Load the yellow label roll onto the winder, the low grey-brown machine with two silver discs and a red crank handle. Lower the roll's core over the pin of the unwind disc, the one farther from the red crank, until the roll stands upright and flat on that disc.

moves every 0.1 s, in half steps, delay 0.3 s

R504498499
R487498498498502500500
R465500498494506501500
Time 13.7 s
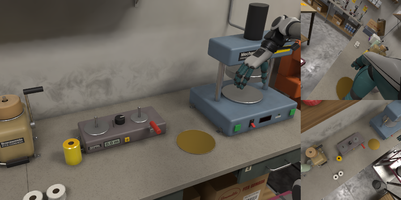C530 R601620496500600500408500460096t515488623i521606624m504606625r487607622e627562416

R439504499492510501500
R418506499488516502500
R402508500486518503500
R394510500486518503500
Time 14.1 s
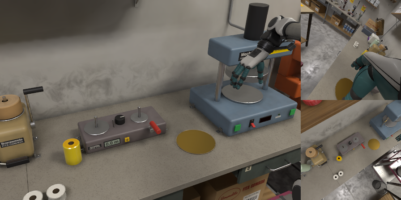C530 R594620496500600496407499464096t515488623i521606624m504606625r487607622e626562418

R394512502486518503500
R398512501487518505500
R396514501485520505500
R398516501486520503500
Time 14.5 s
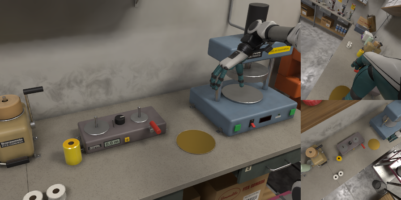C530 R572623496498599486403495476096t515488623i521606624m504606625r487607622e622563422

R396518501486520503500
R396518501487518505500
R396520501485518505500
R399520503487520505500e471518538
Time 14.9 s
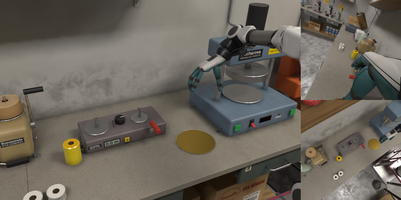C530 R550627496494597476401492491096t515488623i521606624m504606625r487607622e617565428

R399522503487520505500
R399522503486520503500
R396524501486518503500
R399524503487518505500
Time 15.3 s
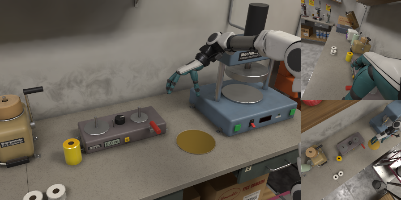C530 R528631497488594467401489505096t515488623i521606624m504606625r487607622e610569435

R401524504487520505500
R401526502486520503500
R401526502486520503500
R399528503487520505500
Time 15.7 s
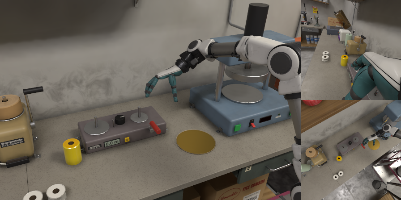C530 R506637497482589459402489519096t515488623i521606624m504606625r487607622e600575443

R399530503487520505500
R402530500487518505500
R400530500487518505500
R400532500486520503500
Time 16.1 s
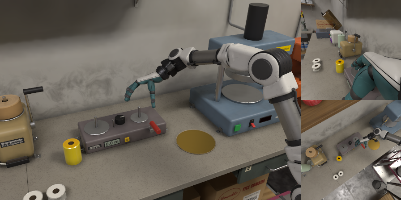C530 R484643497475584453406491533096t515488623i521606624m504606625r487607622e589582448

R402534500486520503500
R400536498486520503500
R402538500487520505500
R404540496485520505500
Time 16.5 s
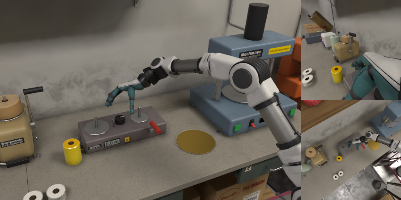C530 R462650497467579448411494546096t515488623i521606624m504606625r487607622e576593452

R408542497487520505500
R407544493486518503500
R416544487490514502500
R430542487
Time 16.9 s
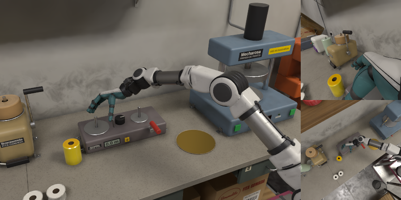C530 R441659496459572445419498558096t515488623i521606624m504606625r487607622e562606453

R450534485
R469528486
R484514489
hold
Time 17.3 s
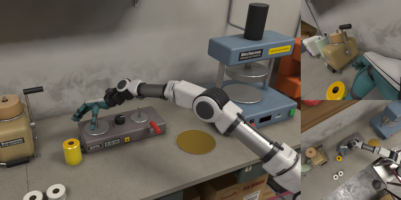C530 R426668494455569444422501563096t515488623i521606624m504606625r487607622e550621452

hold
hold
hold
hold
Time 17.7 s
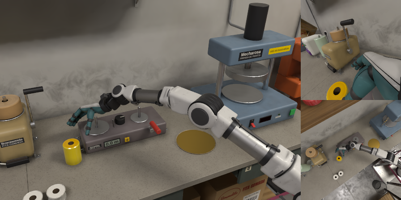C530 R423671492455569444422500563096t515488623i521606624m504606625r487607622e548624452

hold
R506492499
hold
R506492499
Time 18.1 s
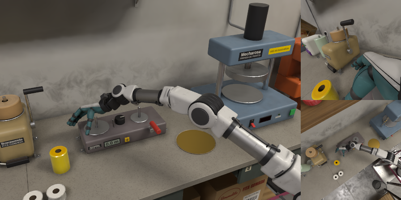C530 R423671492455569444422500563096t515488623i521606624m504606625r487607622e548624452

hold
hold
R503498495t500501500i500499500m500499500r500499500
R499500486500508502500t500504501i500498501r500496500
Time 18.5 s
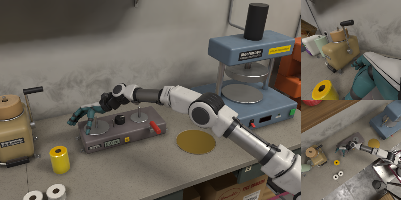C530 R424670492455569444422500563096t515488623i521606624m504606625r487607622e549623452

R493504473499516504500t500516504i500490503m500493501
R486510458497526505500t500502501i500498501m500496500
R483516450495532505500m500498500
R481516444497534505500
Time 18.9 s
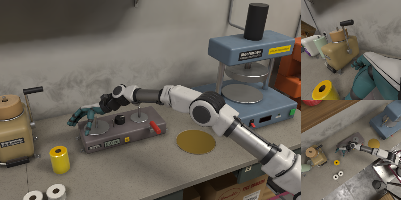C530 R422671490451569446426499567095t515493625i521602625m504604626r488603622e549619450

R482518446497534505500
R480522447497534507500
R479524451497534507500
R475528454497530505500
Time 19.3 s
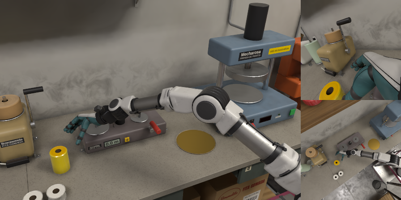C530 R417675480437565458444499583095t515492624i521602625m504602626r488603622e549611441

R472530458496522503500
R472534469498512502500
R471534477
R477528488
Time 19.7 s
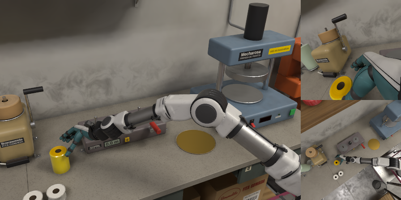C530 R411681471427562470462500593095t515492624i521602625m504602626r488603622e544612434

R484518489
R493506493
hold
hold
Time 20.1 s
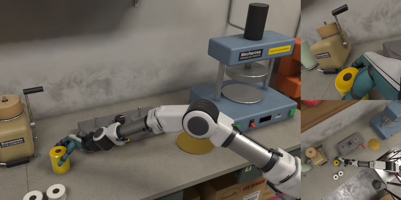C530 R406688467426561471464500593095t515492624i521602625m504602626r488603622e539619430

R504496499
Rt500505500i500497500m500496500r500495500
hold
Rt500504500i500496500m500496500r500495500
Rt500504500i500496500m500496500r500495500
Rt500505500i500496500m500496500r500495500
